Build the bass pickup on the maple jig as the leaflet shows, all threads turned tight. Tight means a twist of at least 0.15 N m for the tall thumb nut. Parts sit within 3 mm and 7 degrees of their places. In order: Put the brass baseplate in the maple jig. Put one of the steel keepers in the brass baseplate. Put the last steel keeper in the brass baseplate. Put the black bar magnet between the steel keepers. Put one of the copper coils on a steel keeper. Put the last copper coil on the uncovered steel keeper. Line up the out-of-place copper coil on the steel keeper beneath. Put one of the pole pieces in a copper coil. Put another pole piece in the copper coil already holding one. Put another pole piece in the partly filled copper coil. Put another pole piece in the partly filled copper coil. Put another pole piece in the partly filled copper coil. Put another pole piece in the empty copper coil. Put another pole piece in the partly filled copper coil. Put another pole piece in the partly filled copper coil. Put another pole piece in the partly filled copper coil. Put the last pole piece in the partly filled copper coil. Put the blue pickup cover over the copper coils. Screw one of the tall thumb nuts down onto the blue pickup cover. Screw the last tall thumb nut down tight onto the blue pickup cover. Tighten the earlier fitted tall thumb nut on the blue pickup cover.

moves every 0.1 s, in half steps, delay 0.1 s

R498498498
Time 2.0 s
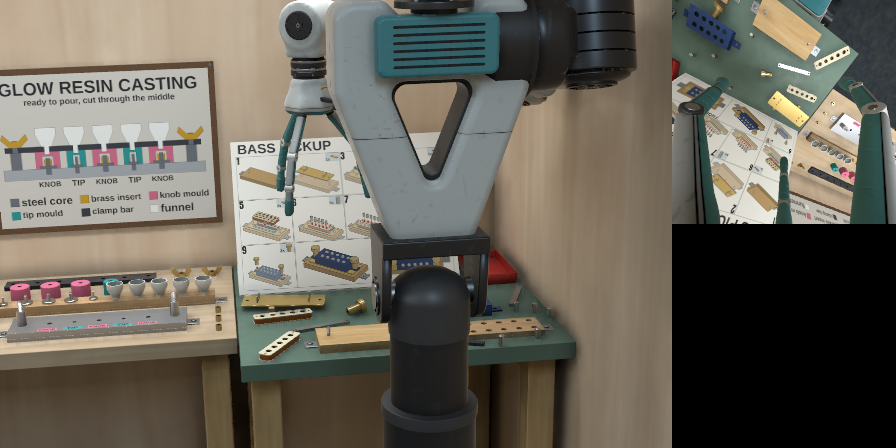C516 R488613679500600500401500487175t500404700i583548700m417548700e571558654

B500503499
B500510497
R497498496 B500519493
B500529489
B501539486
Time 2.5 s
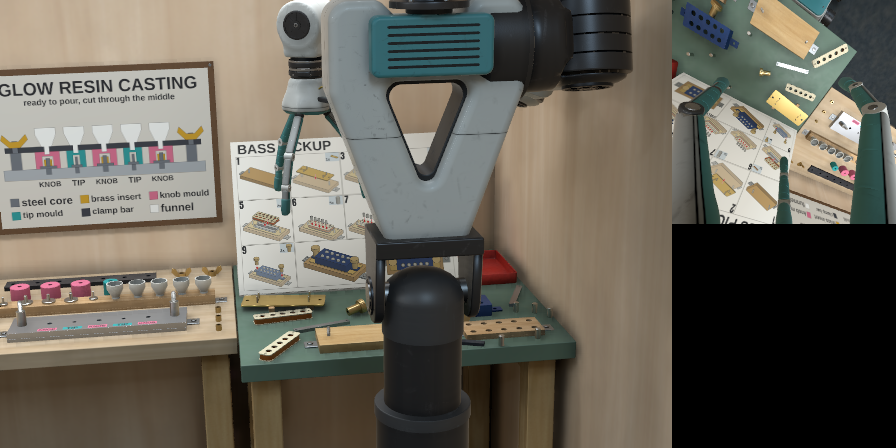C516 R484613679499600500401499488175t500404700i583548700m417548700e565558653

B501548483
B501555480
B501560478
B502564476
B502568475
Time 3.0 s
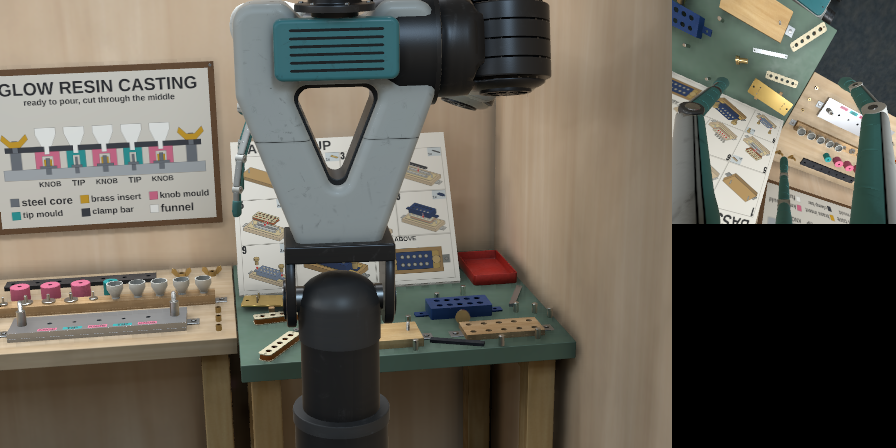C516 R461613679500600500400500497175t500404700i583548700m417548700e543558647

B502570474
B502571474
B502570474
B501569475
B501565476
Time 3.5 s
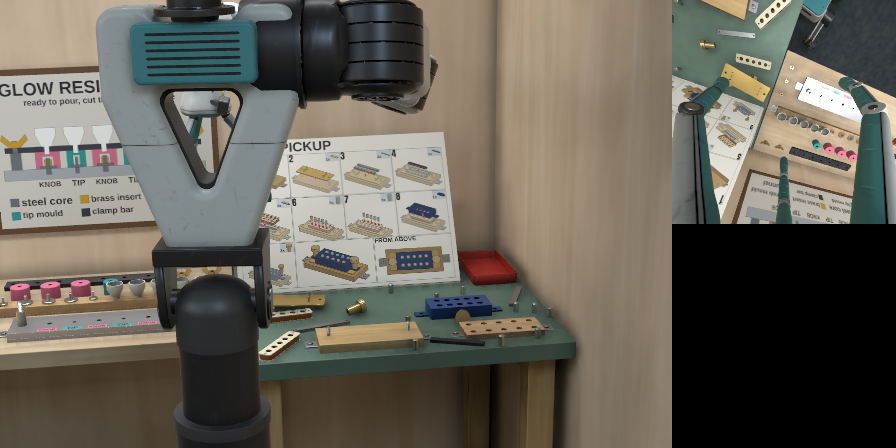C516 R439613681500600500400500505175t500404700i583548700m417548700e517558641

B501560478
B502553481
B501546483
B501537486
B500528490
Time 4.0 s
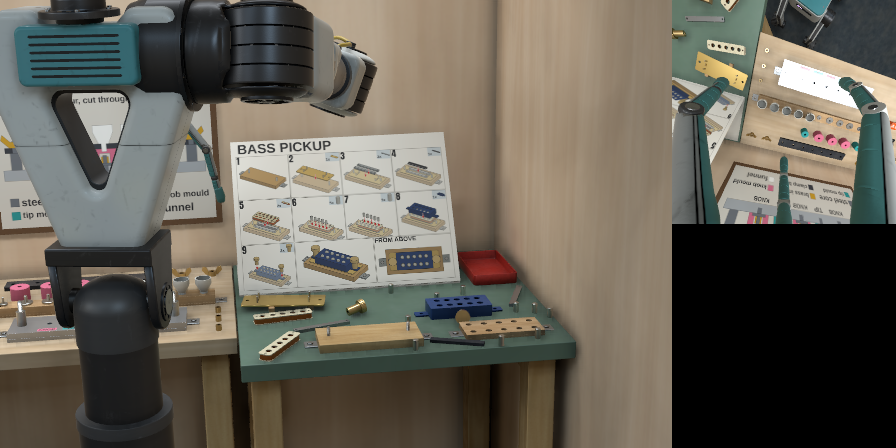C516 R421613684500600500401500512175t500404700i583548700m417548700e498558639

B500518493
B500509497
hold
hold
R502498498
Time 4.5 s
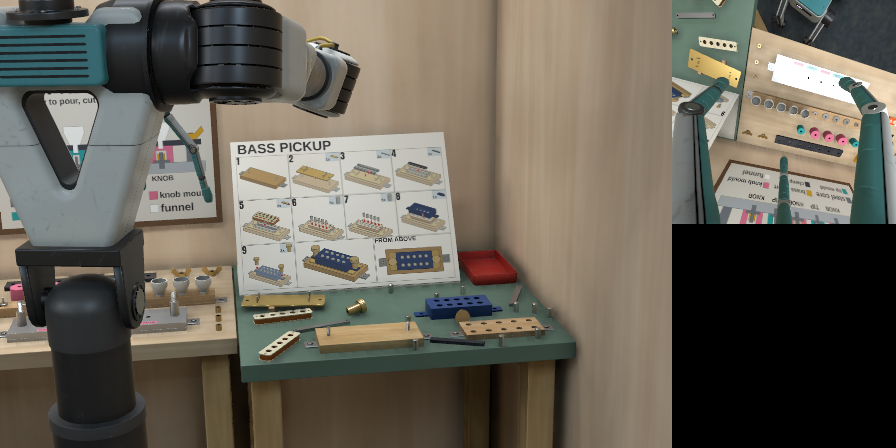C516 R419613685500600500401500513175t500404700i583548700m417548700e494558639

hold
hold
R498502498
R498514498e502508502
R498532498e505520503
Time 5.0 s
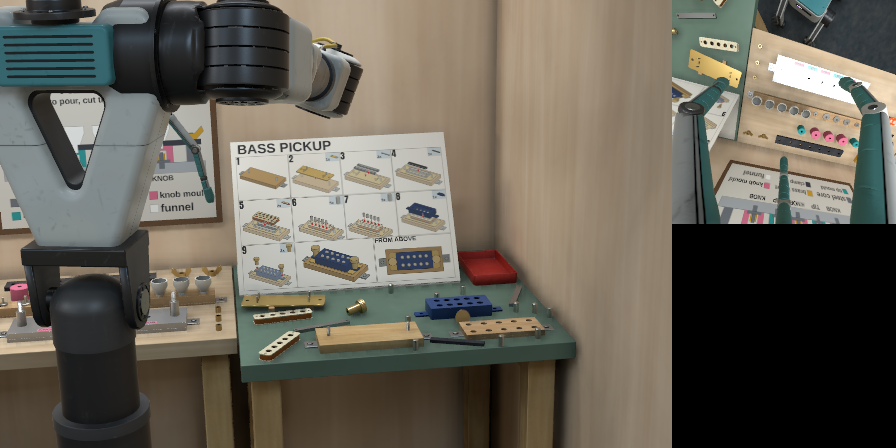C516 R419615684500600500401500513175t500404700i583548700m417548700e494559639

R498548498e507532503
R498552498e507538503
R498546498e507534503
R497530496e505520503
Re503508504
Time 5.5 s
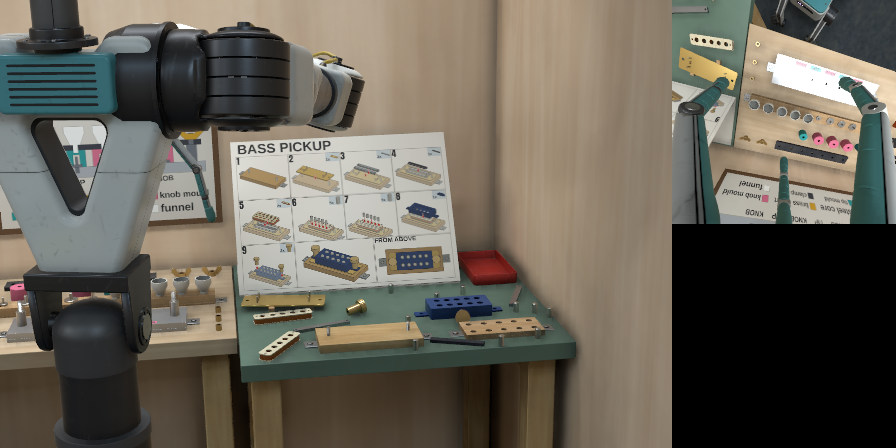C516 R419623684500600500401500513175t500404700i583548700m417548700e495565639

hold
hold
hold
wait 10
R506492491t500504500i497498500m503498500
R515486483t500509500i492495500m508495500
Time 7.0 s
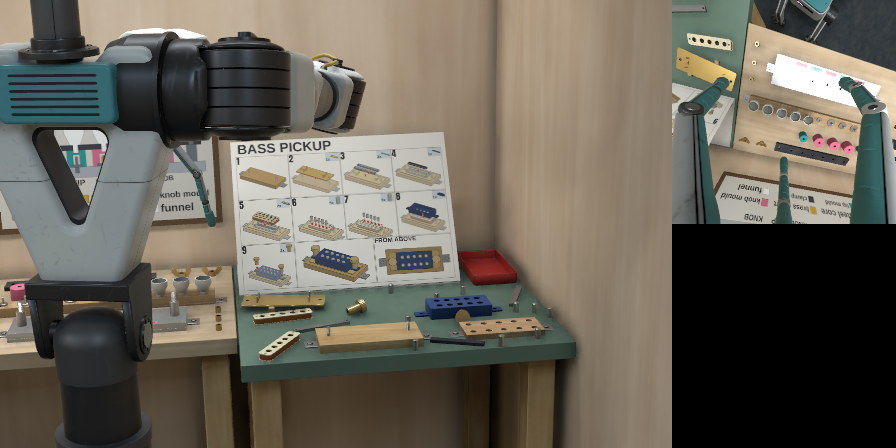C516 R419624684500600500401500513175t500404700i583548700m417548700e495565640

R526480477t500512500i490494500m510494500
R533474469t500511500i490495500m510495500
R547464459t500511500i490495500m510495500
R563454445t500511500i490495500m510495500e579476475
R579444432t500511500i491494500m509494500e596456468
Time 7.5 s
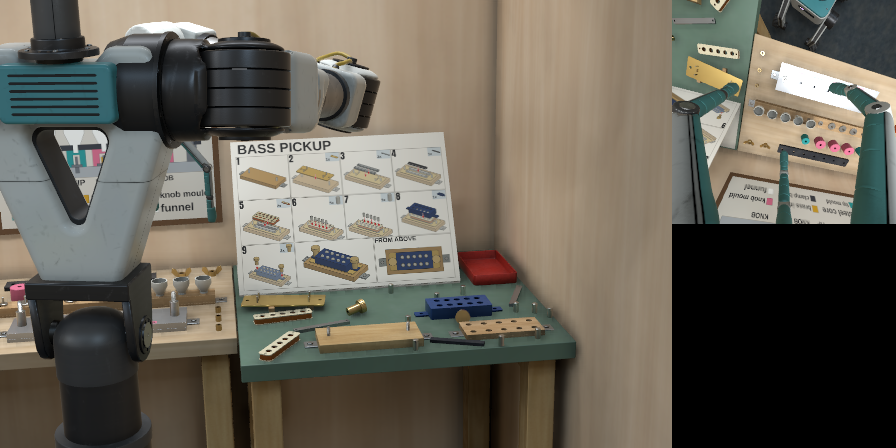C516 R426620679500600500401500513142t500423700i567539700m433539700e505563637

R589438422t500511500i491494500m509494500e606432460
R592434417t500511500i491494500m509494500e609436451
R592434417t500511500i490495500m510495500e607432443
R592434417t500511500i490495500m510495500e604436436
R593434419t500511500i490494500m510494500e599430430
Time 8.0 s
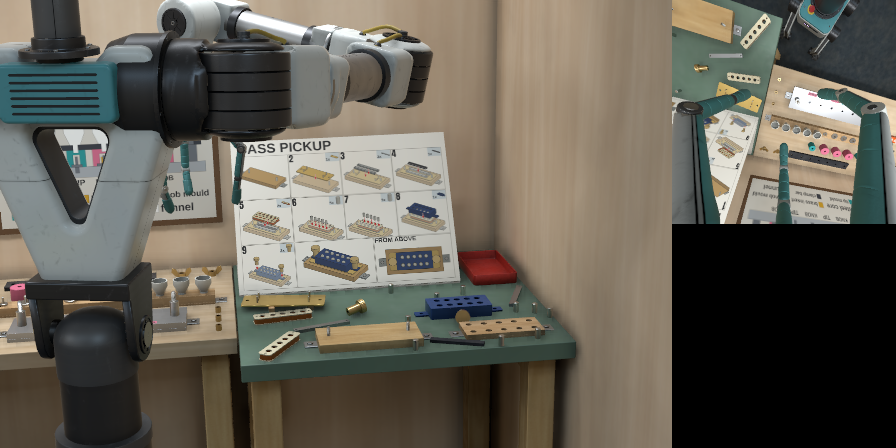C516 R444607664500600501401499513107t500441700i552530700m448530700e526550627

R592434417t500511500i490494500m510494500e595434421
R592432417t500512500i490494500m510494500e590446416
R592432417t500512500i490494500m510494500e587450408
R592434417t500512500i490494500m510494500e585450399
R591434420t500512500i489494500m511494500
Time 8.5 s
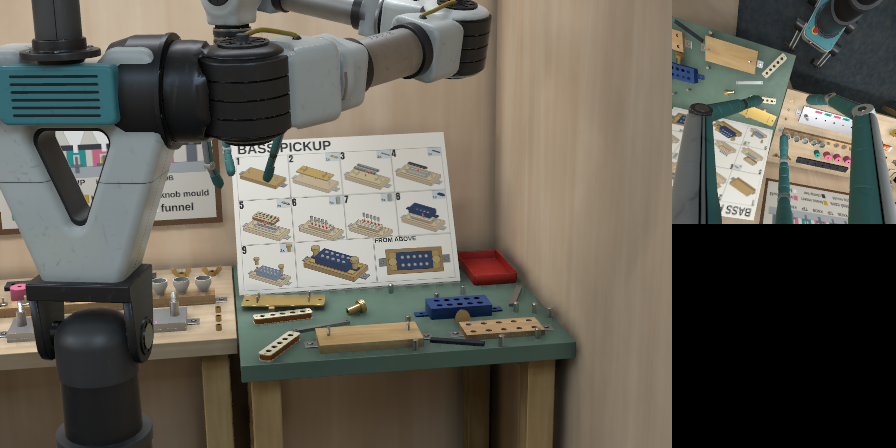C516 R465593647500600501401499513065t500462700i535520700m465520700e544538610

R587436423t500513500i489494500m511494500
R576444431t500506500i490494500m510494500
R563454443t500505500i495497500m505497500e548486418
R543466459t500504499i497498499m503498499e534482434
R527476472t500510498i491495497m509495497e523482451
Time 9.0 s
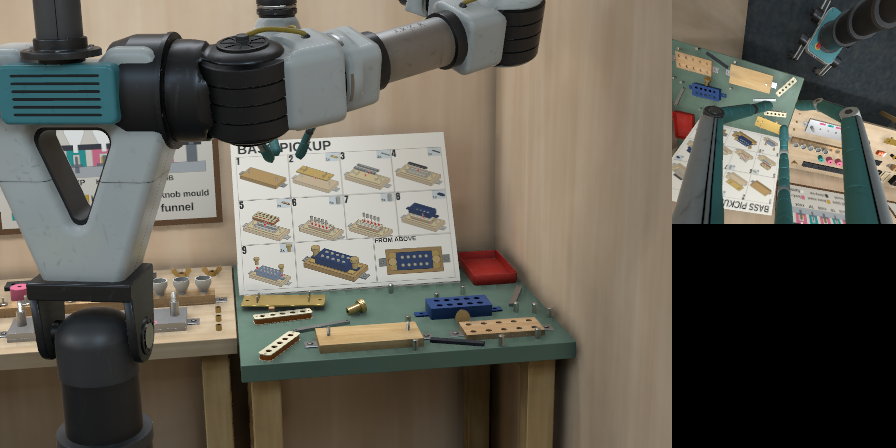C516 R480583634499600501401499513039t500474700i522513700m478513700e556533593

R517484481t500501500i499500500m501500500e518492464
R514486485t500497501e515498471
R514486485
R512488486
R508490488
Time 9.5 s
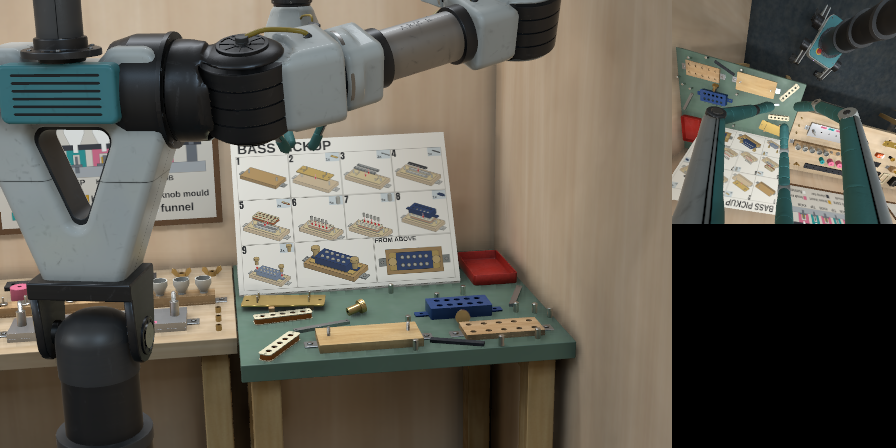C516 R485580630500600500401500513036t500476700i521512700m479512700e558532588

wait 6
R495496497
hold
hold
hold
hold
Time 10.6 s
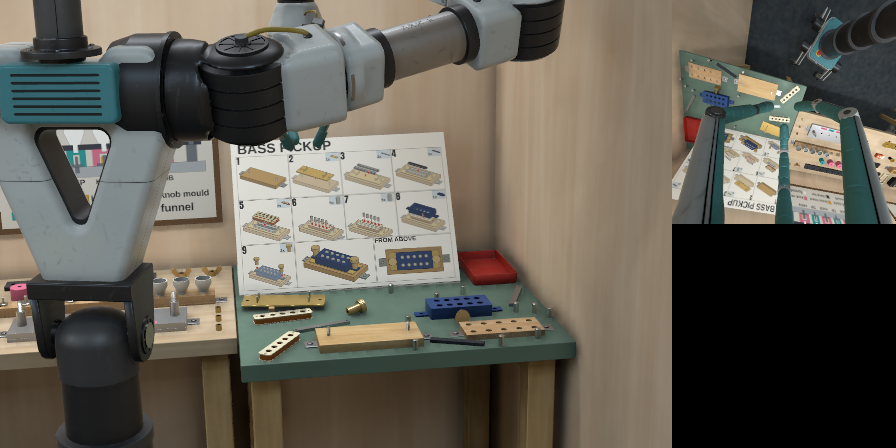C516 R485579630500600500401500513036t500476700i521512700m479512700e558532587

R495498497
R489500494499496504500
R480504492496492509500
R471508485493488516500
R462512481490484522500
R451512477489480530500
R440512473489476539500e514530475
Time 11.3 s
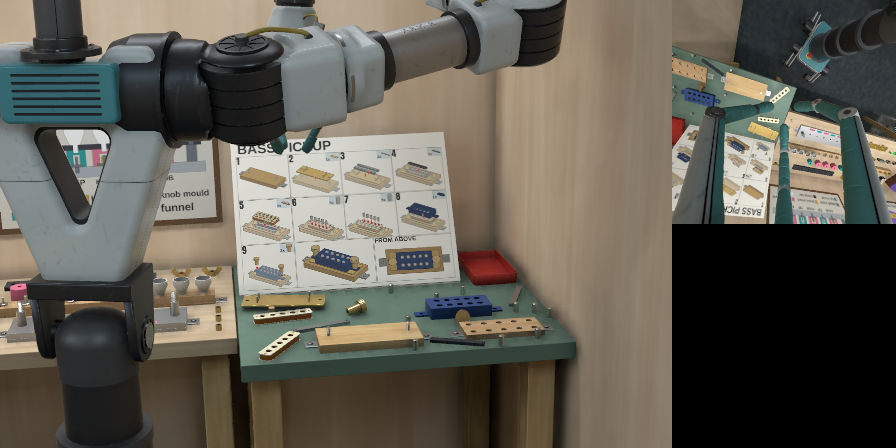C516 R479581627489599495401489505036t500476700i521512700m479512700e559534587

R431508470488472545500e515532473
R423502468488472553500e516534468
R417494469489472559500
R412484474491474569500
R411472480494478574500
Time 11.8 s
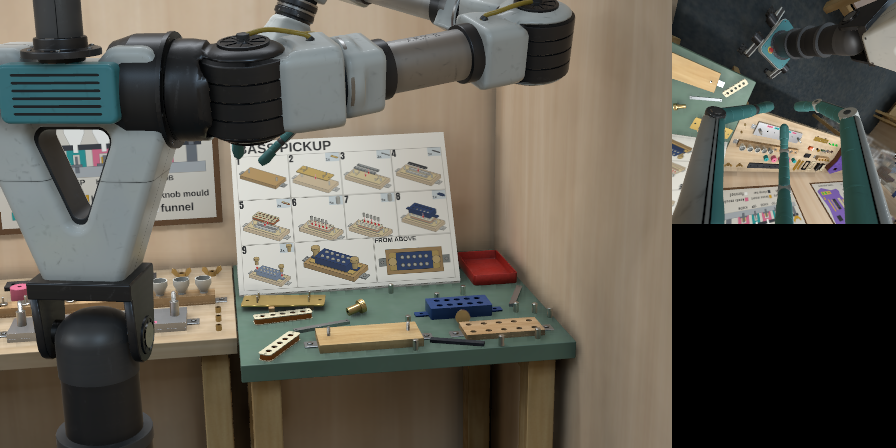C516 R460580620453586480414450488036t500475700i521512700m479513700e561541583

R411458492497486580500e519548452
R418446507501494583500
R428436528504504587500
R445432553508516588500
R467434582512530585500e518540432
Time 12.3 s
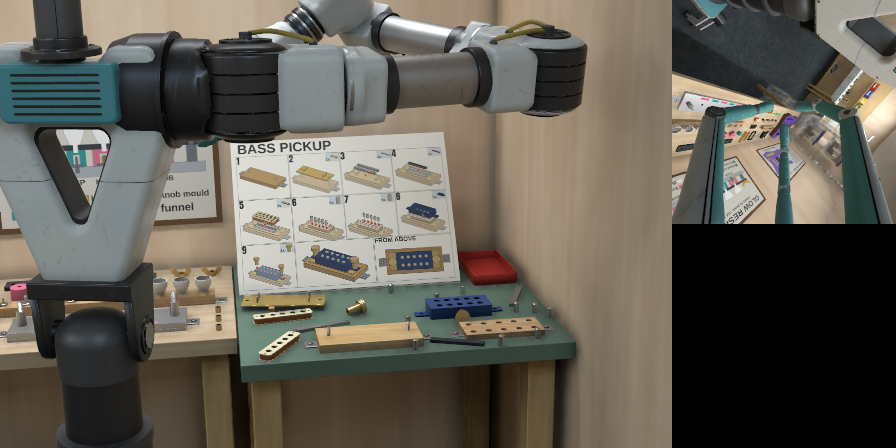C516 R444568622417551479451414485036t500475700i521512700m479513700e564551575

R494444609515544579500
R523464632517558568500
R551488651516570554500
R577516659517578537500
R596538655518580521500e509506431
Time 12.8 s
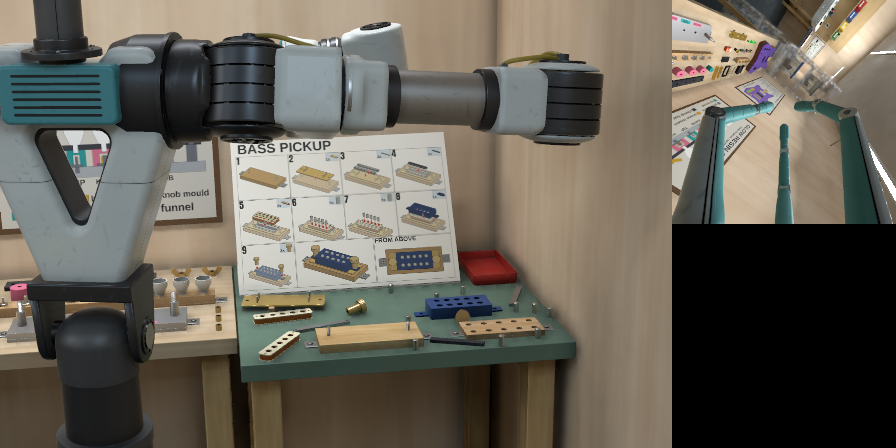C516 R449559655403507523489402484036t500475700i521513700m479513700e567558563

R606554643519578505500e507500440
R607558624521574490500e506494446
R599558605522566476500e504494458
R587548583524556465500e504492465
R573538566526544454500e502490479
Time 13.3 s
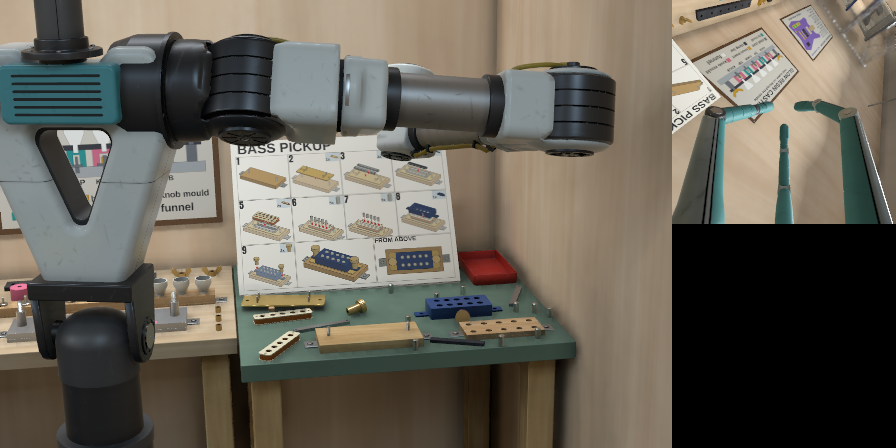C516 R469569679422507562474406478036t500475700i521513700m479513700e568557554

R556526550527534448500e503488483
R544518539526526442500
R529514523523518437500
R519514513520510433500e500492498
R511518502518502432500e500492500
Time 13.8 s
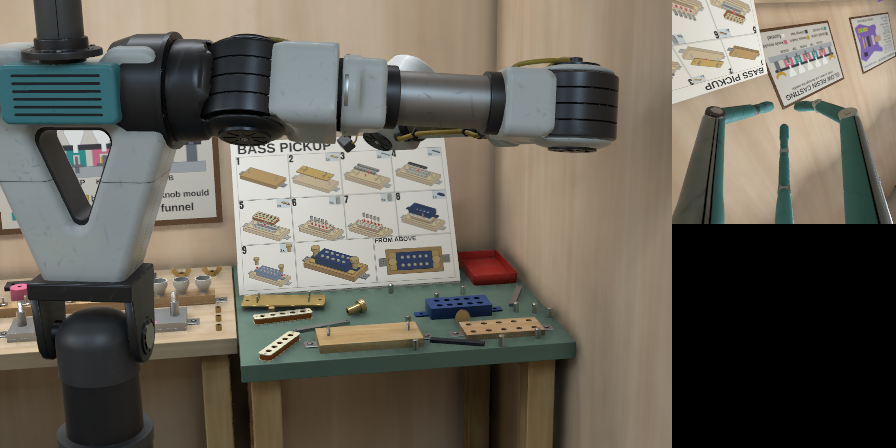C516 R481576689441524577433432470036t500475700i521513700m479513700e568556553

R500530490511494431500e500494502
R494546477503488428500e500492508
R492566467485484432500e499494518
R490586457465488444500
R491602455441502466500
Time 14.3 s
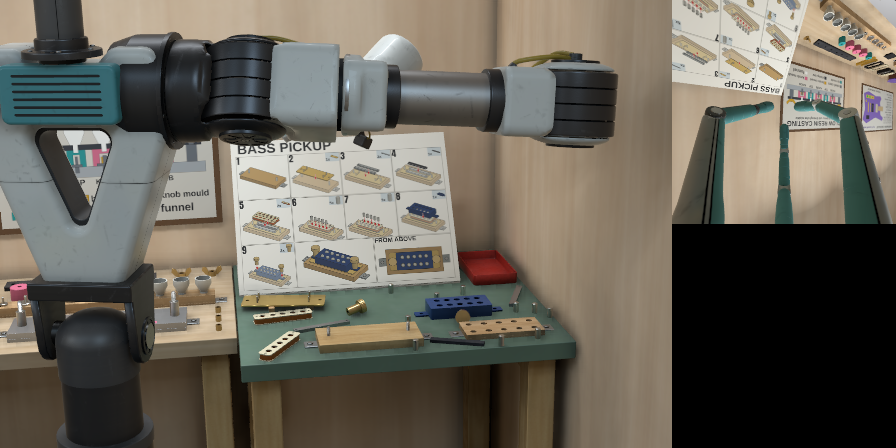C516 R482587685451549572414463466036t500475700i521513700m479513700e568555556

R496608458421524490500
R502602467414546508500
R507588474417560514500
R508572478425568514500
R508560480433570513500
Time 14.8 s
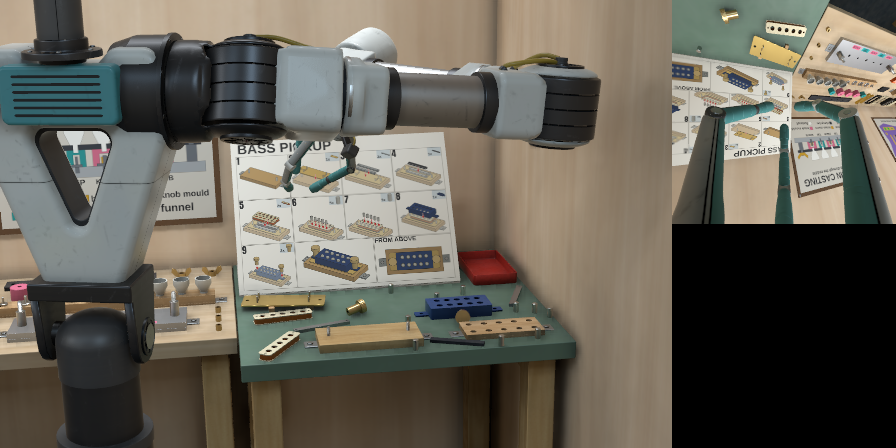C516 R483610677465581548412454513036t500475700i521513700m479513700e565558571

R508550480439570510500
R509542482446568506500
R506534480452566503500
R506530480455564500500
R504524479461560497500
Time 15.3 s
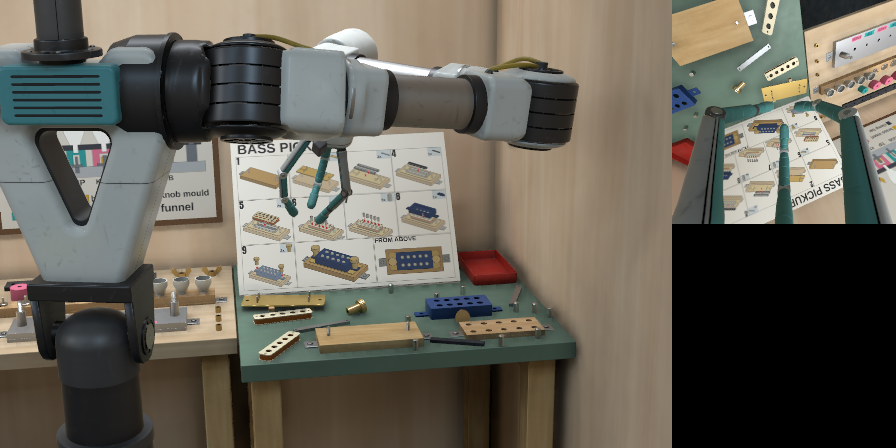C516 R486620672478594528434465566036t500475700i521513700m479513700e561561583

R506520478464558495500
R506516478468552492500
R505512481472550491500
R505508483476544490500
R503506483478540490500
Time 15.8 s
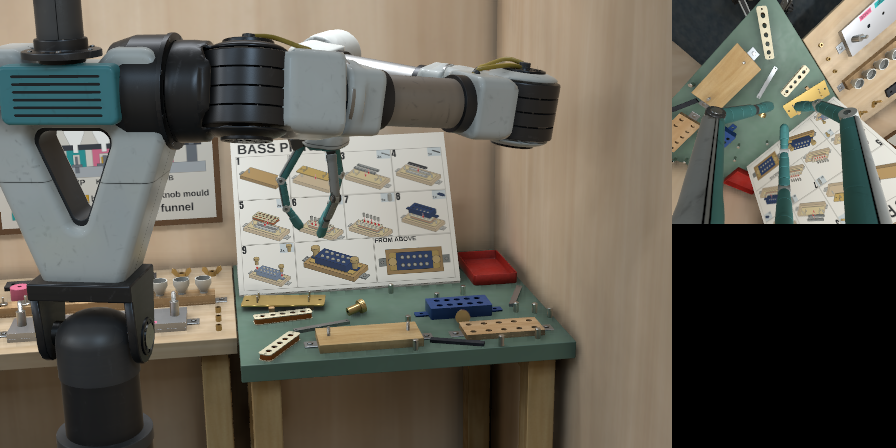C516 R489624667490599512462485591036t500475700i521513700m479513700e557562591

R503502485482536489500
R501500486484532489500
R502500487488526490500
R502500489490522492500
R500498492493516493500
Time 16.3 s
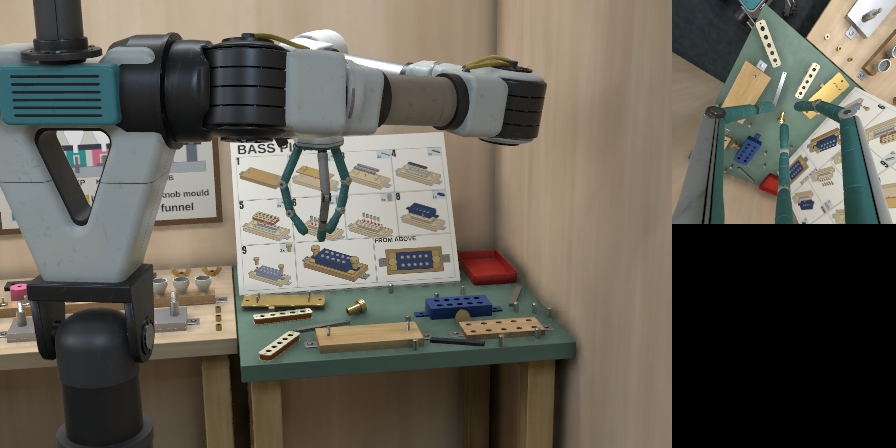C516 R490625664498600502483497598036t500475700i521513700m479513700e554562596

R499498494495512495500
hold
R499498496498504498500
hold
hold
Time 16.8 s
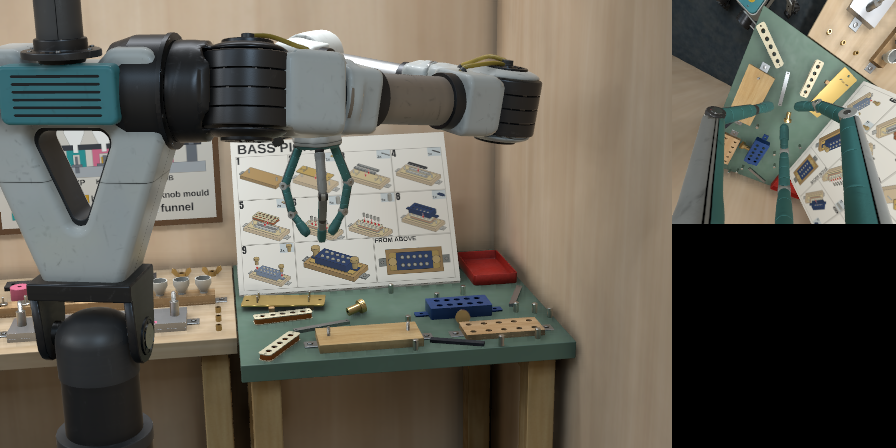C516 R491625663500600500488500599036t500475700i521513700m479513700e553562597

hold
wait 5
R488482512500502500500
R479468530500504500500
R461464562502510500500
R446472592502514500500
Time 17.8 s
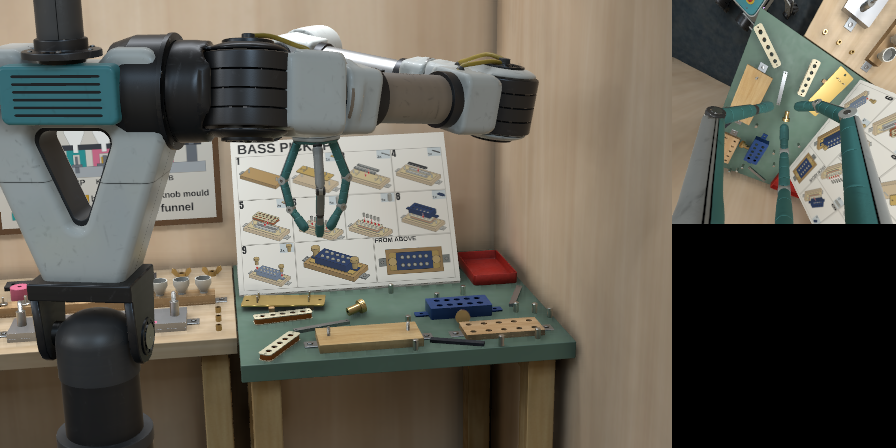C516 R488621667500600500490500600036t500475700i521513700m479513700e551561602

R436486612500516500500
R431496619500516500500
R435514610502516500500
R444532594502514500500
R460550569502510500500
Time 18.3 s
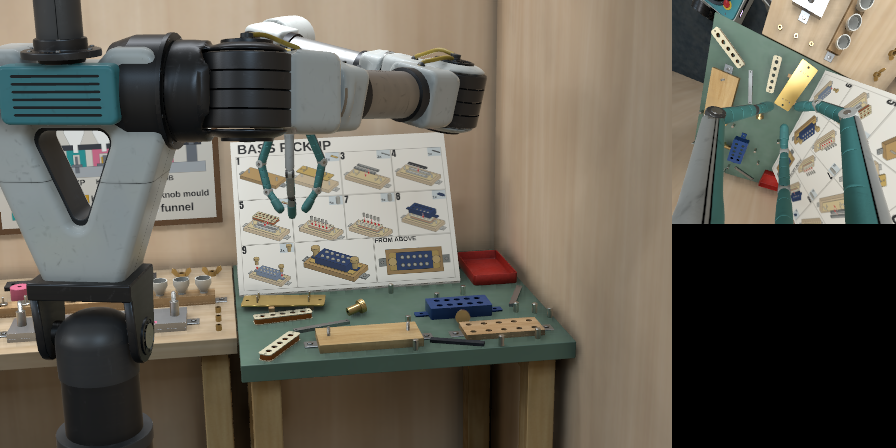C516 R476622689500600499501501600036t500475700i521513700m479513700e534562620

R472562546502508500500
R482564526
R490562512
R495558505e495522497
R498554500
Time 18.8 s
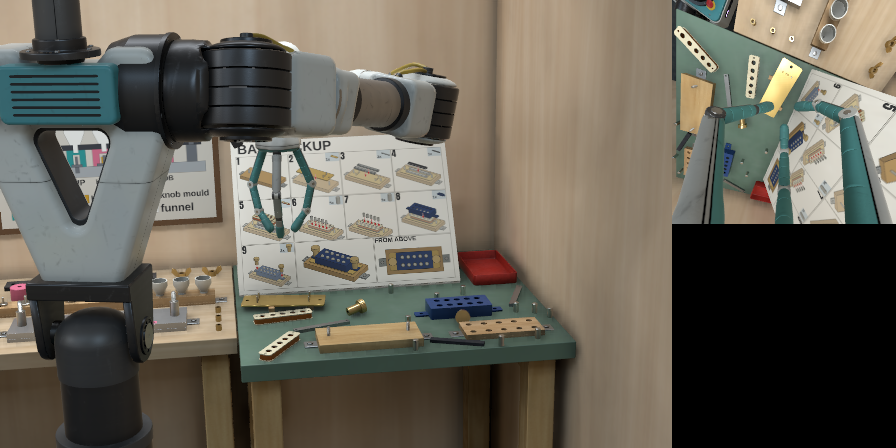C516 R473636696500600500505501600036t500475700i521513700m479513700e528568623

R498554498
R497554496
R498554498
R498554498
R498554498
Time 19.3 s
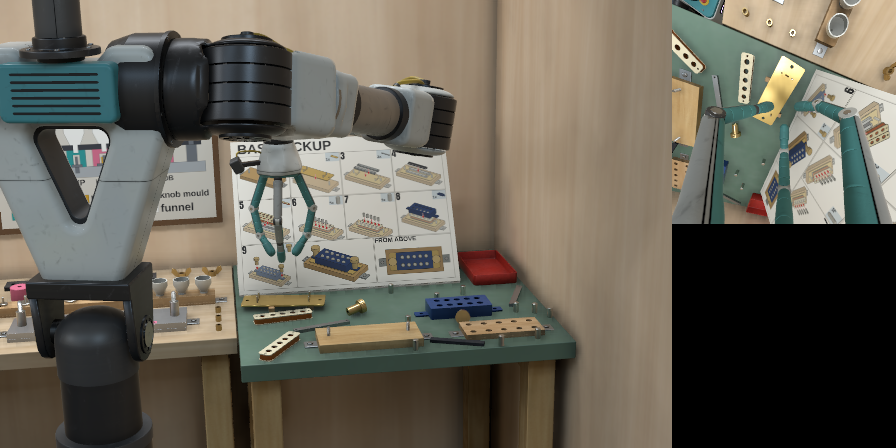C516 R473646696500600500505500600036t500475700i521513700m479513700e528572622

R498552498
R498546498
R498536498
R498524498
hold
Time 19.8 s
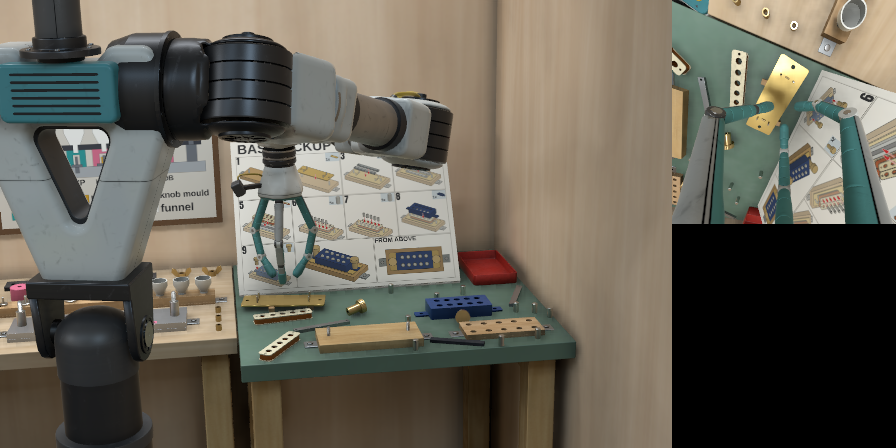C516 R473655696500600500505500600036t500475700i521513700m479513700e526577622

hold
hold
hold
Rt500488501
Rt500487502
Rt500487501
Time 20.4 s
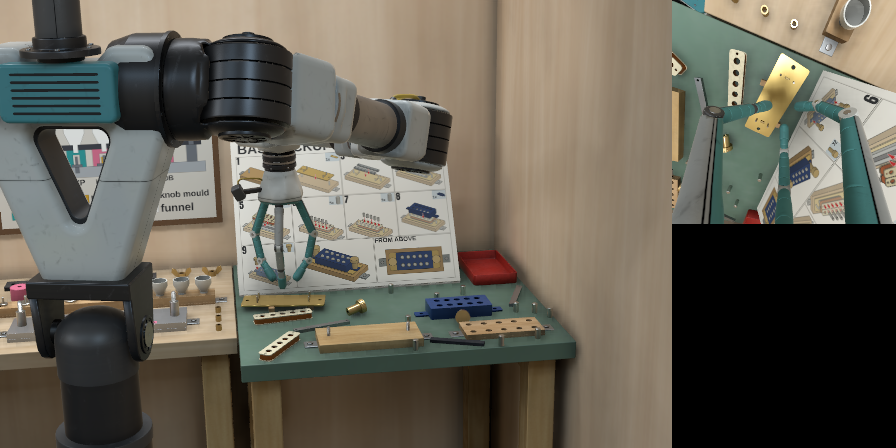C516 R473656696500600500505500600044t500464701i521513700m479513700e526577622

Rt500489500
Rt500490500
Rt500490499
Rt500491499
Rt500491499
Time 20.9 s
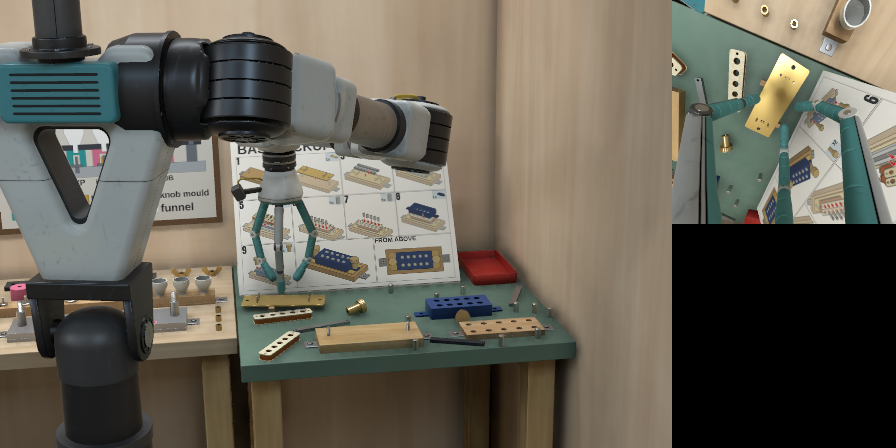C516 R473656696500600500505500600055t500448700i521513700m479513700e526577622

Rt500493499
hold
hold
hold
R497514496
R497530496502500498500
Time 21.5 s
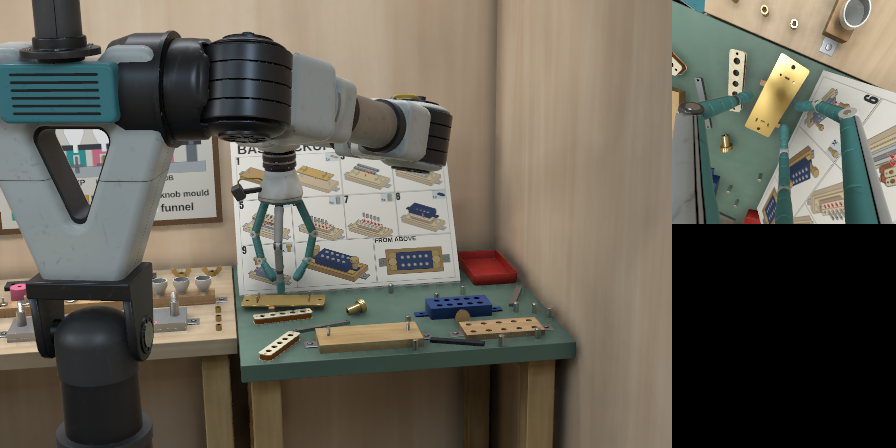C516 R473656696500600500505500600058t500442699i521513700m479513700e526577622

R497538496
R498534498
R498522498
hold
hold
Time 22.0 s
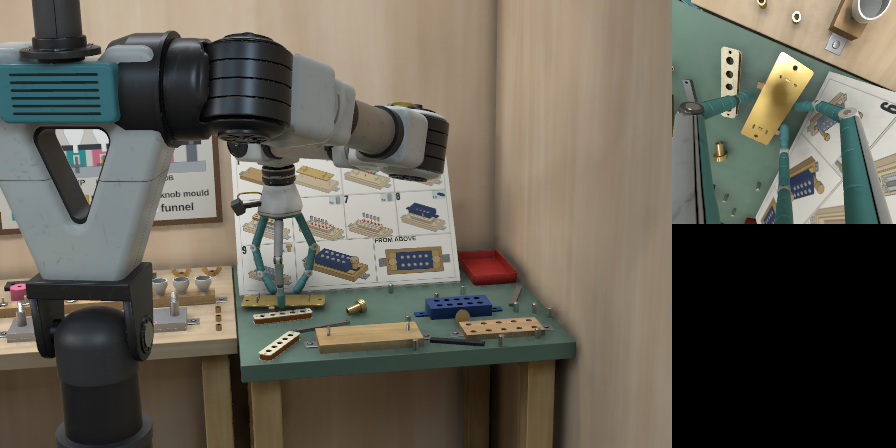C516 R473662696501600500505500600058t500442699i521513700m479513700e525580621

hold
hold
Rt500514500
hold
Rt500513500
Rt500512500
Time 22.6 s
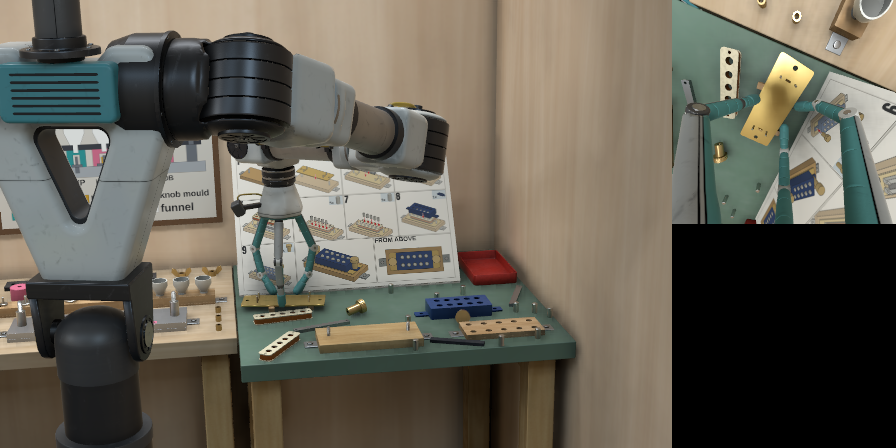C516 R473662696501600500505499600050t500455700i521513700m479513700e525580621

Rt500512499
Rt500512499i500499500m500499500
Rt500511499i500497500m499497500
Ri501494499m499494499
Ri501491499m499491499
Rt500509498i500489498m500489498
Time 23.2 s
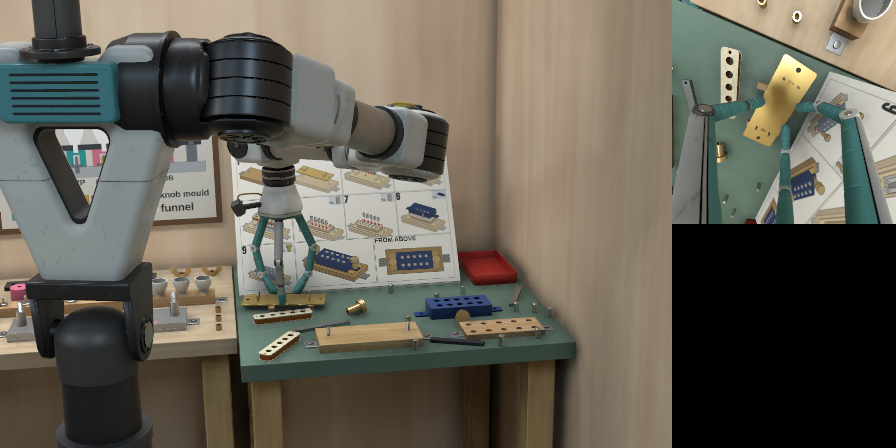C516 R473662696501600500505500600048t500460700i521515700m479515700e525580621

Rt500509498i499489498m500489498
Rt500509498i499488498m501488498
hold
hold
R500488498
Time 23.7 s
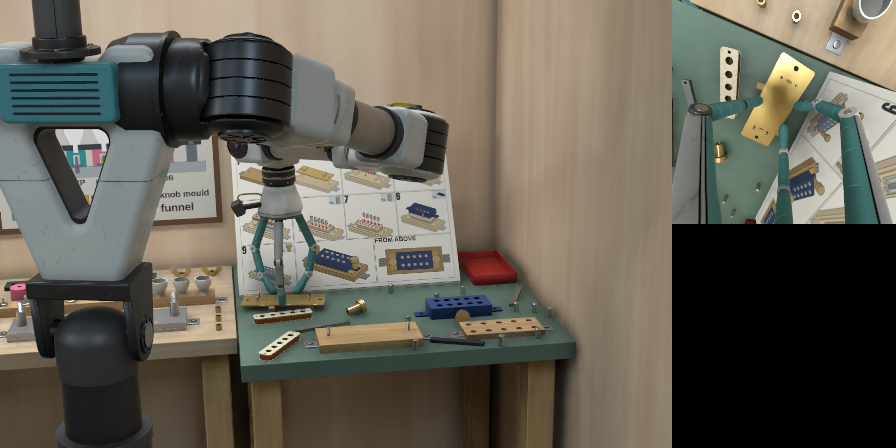C516 R473662696501600500505500600048t500457699i521512699m479512699e525580621

R499474496e510484500
R503452493
R511434482500498500500
R532434455500496500500
R553444427500492500500
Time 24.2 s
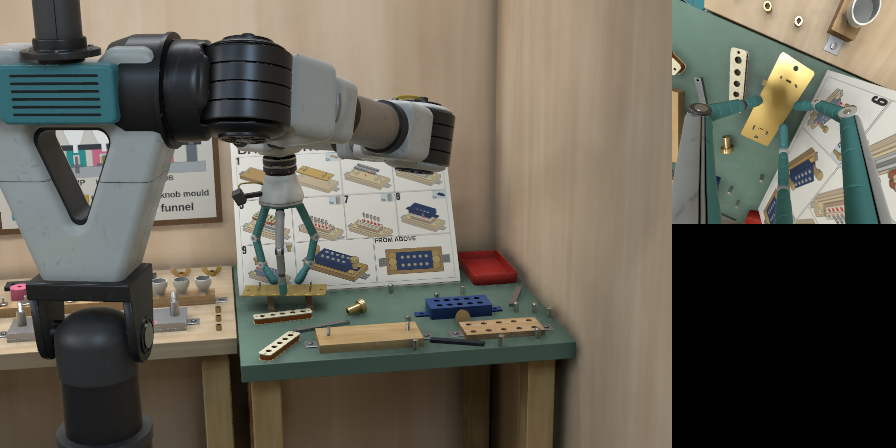C516 R474654694501600501504499600048t500456699i521511699m479511699e529576620

R575464402500490500500
R585482390498488500500
R588492386498488500500
R588496386498488500500e589476390
R588498384498488500500
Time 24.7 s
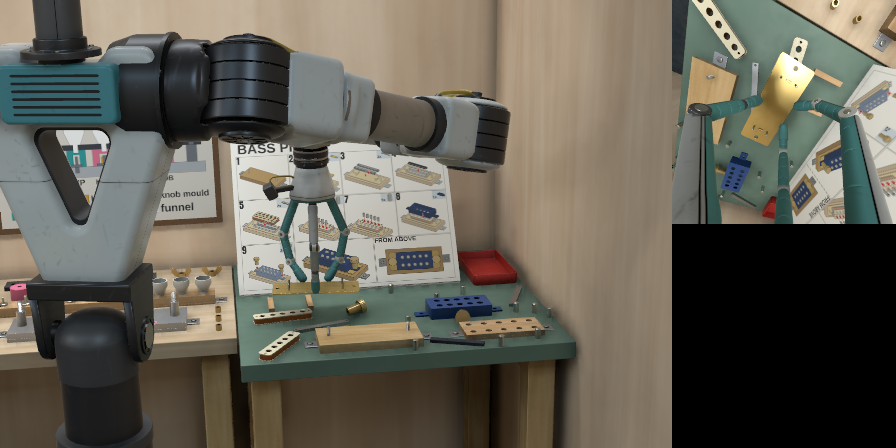C516 R493650671500600501495499600048t500456699i521511699m479511699e548573601

R586498386498488500500
R580504393498490500500
R568510408498490500500
R550520432
R530526456
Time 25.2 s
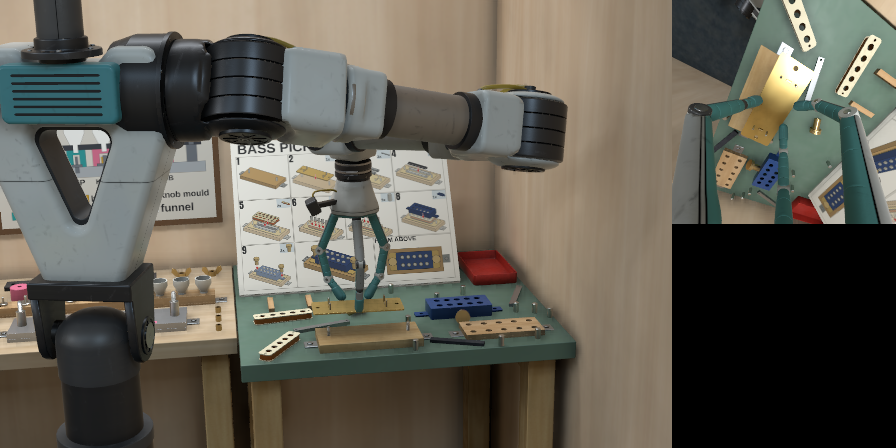C516 R508653653500600501489499599048t500456699i521511699m479511699e561568580

R514522477498498498500
hold
hold
hold
hold
hold
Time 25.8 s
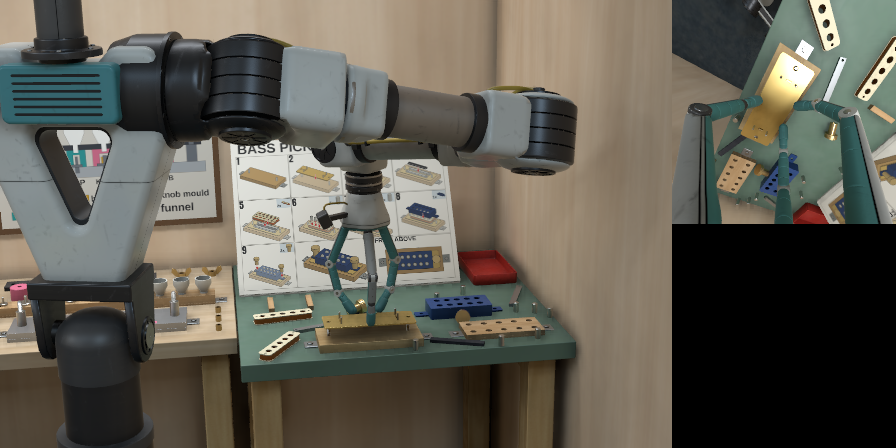C516 R509655651500600500488500599048t500456699i521511699m479511699e561568577

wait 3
R498502498502500500500
R498506498
R498508498
R498508498
hold
hold
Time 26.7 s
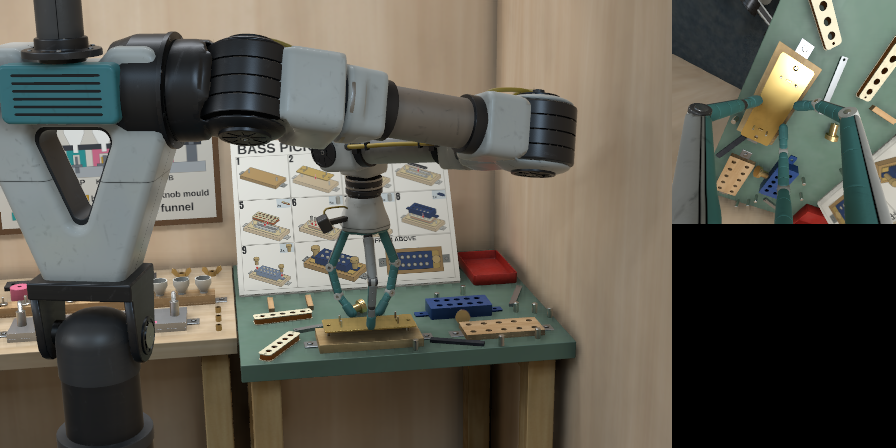C516 R509657651500600501488499599048t500456699i521511699m479511699e561569577

hold
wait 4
R498500498500500502500
R498504498
R498508498
R498510498
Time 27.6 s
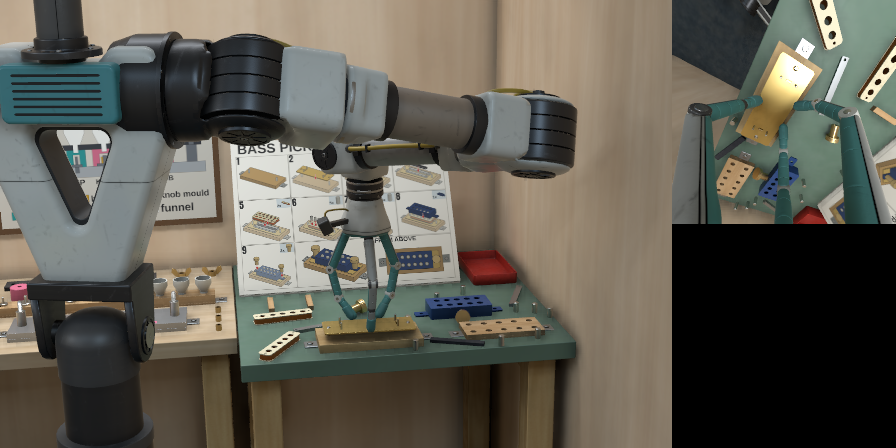C516 R509659651499600501488499599048t500456699i521511699m479511699e561569577

R498510498
R498510498
hold
hold
hold
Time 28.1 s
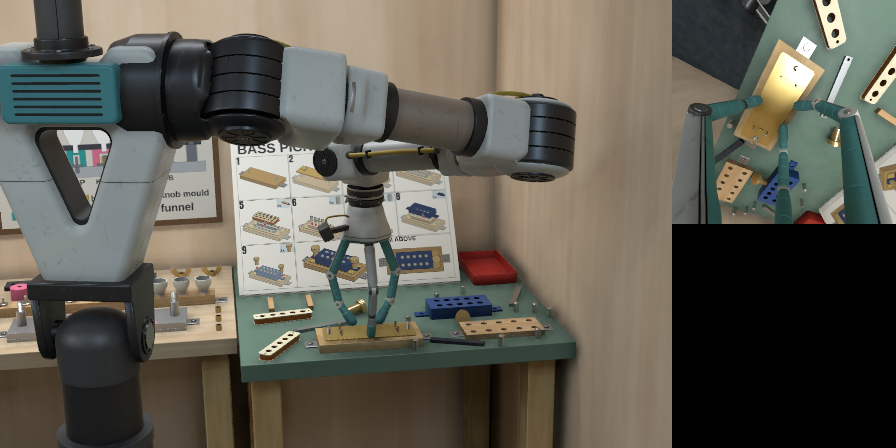C516 R509661651499600501488499599048t500456699i521511699m479511699e561570577

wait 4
Rt500486500i508504500m492504500
hold
Rt500486501i507505500m493505500
R498500498t500494500i504504500m496504500
Rt500501500i501502500m499502500
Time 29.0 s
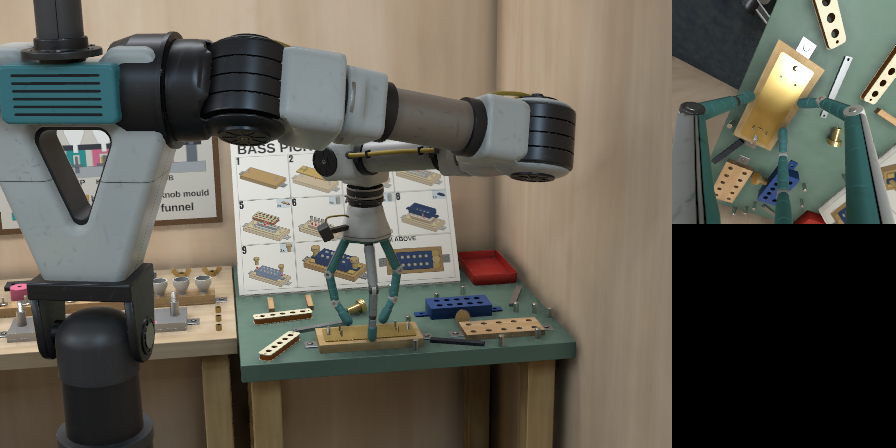C516 R509661651499600501488499599069t500442700i529515699m471515699e561570577

hold
hold
Rt500501500
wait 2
R498474498t500505500i495498501m504498501
R490454502500498500500t500511500i491495501m509495501
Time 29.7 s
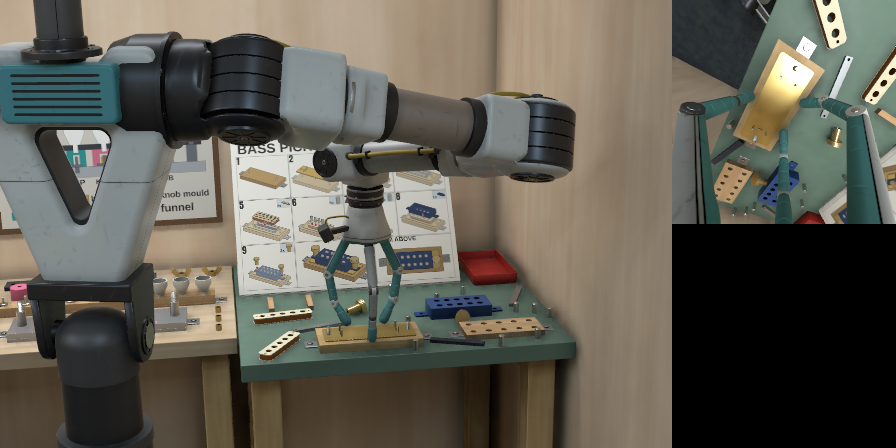C516 R509661651499600501488499599068t500445700i529516699m471516699e561570577

R461448522500486500500t500512500i490494500m510495500
R427462542498472500500t500512500i489494500m511494500e473502570
R403482559498462498500t500512500i495497500m505497500
R400496564498460498500t500512500i495498500m505497500
R420512550500468498500t500512500
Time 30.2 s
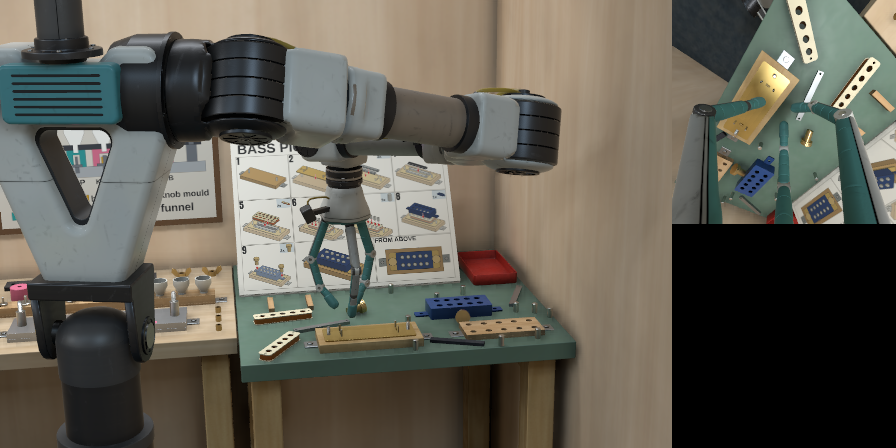C516 R497654659499600500471500596035t500466700i516509700m484509700e555571590

R443522533500478500500t500513500
R468520516t500513500
R487512507502494500500t500502499i497498499m503499499
R494502501t500505498i491494497m509495497
Rt500501500i500499500m501500500
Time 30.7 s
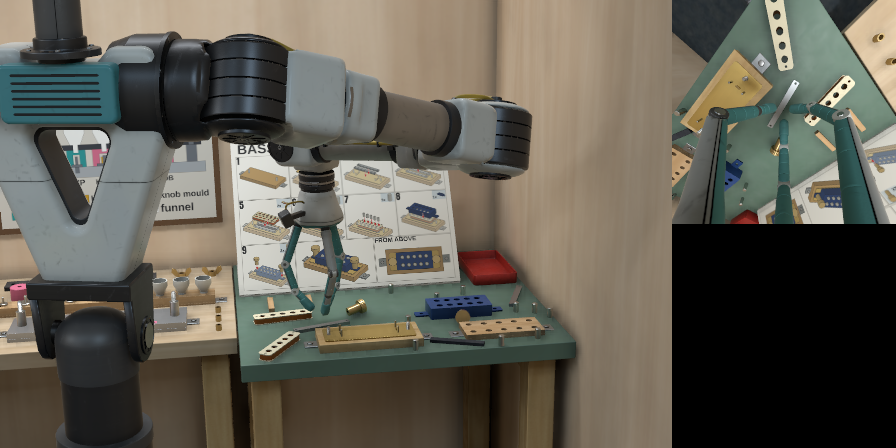C516 R490658664500600500462500592018t500479699i511506699m489506698e551574596

R498498498500500500500t500508499i496497498m505497498
R498498498t500512497i490495496m510494496
Rt500501501i504503501m496502501
Rt500495502i509506503m491505503
Ri509506503
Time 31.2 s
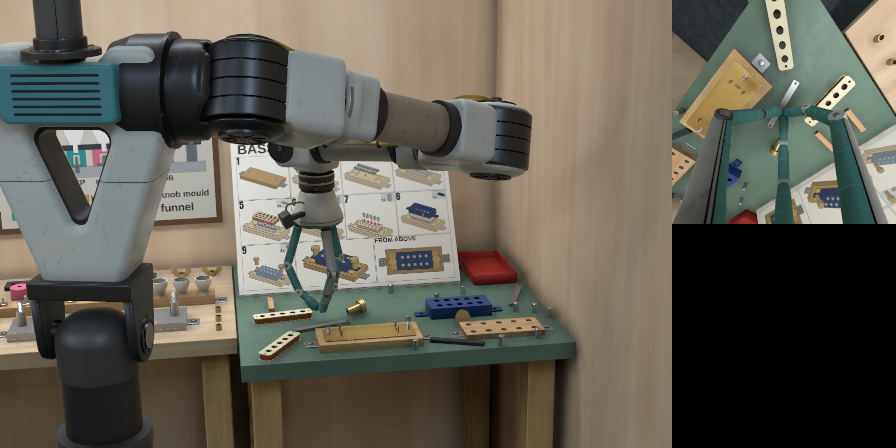C516 R490658664500600500462500592018t500484699i513508699m487507699e551574596

Ri504502501m496503501
hold
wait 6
R498514498
R498528498
R498538498
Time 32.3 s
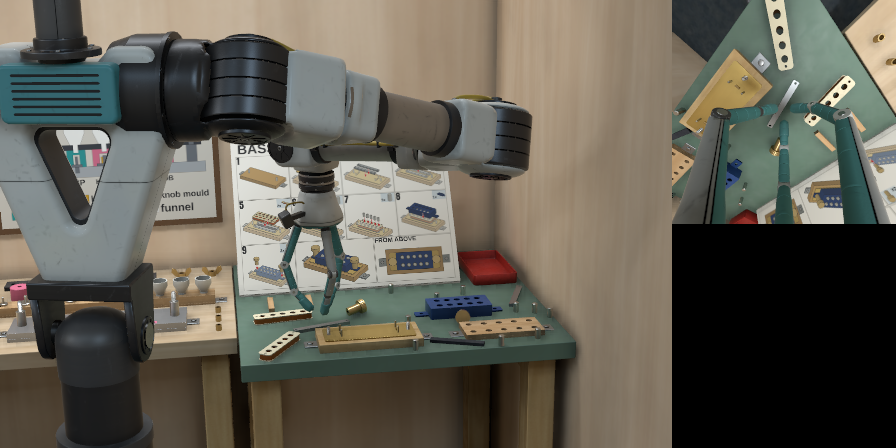C516 R489659664500600500462500592022t500483699i515509700m485509699e551575596

R498534498
R498522498
hold
hold
hold
